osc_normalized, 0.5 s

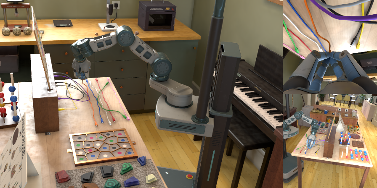R 659 -135 61, 8 -48 -87, 80 -49 34, 1, tips 0 -12 159, 12 0 159, 0 9 158, -9 0 158. Base. Camera 37 1670 925, 12 -88 -45, -98 -17 7

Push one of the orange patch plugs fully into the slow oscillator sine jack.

[-0.136, -0.012, 0.266, 0.003, -0.008, 0.565, 1.00, 0.000, 0.016, -0.011, -0.024, 0.000, -0.019, 0.000, -0.018, -0.017, 0.019, 0.000, -0.017, 0.000, 0.000, 0.000]
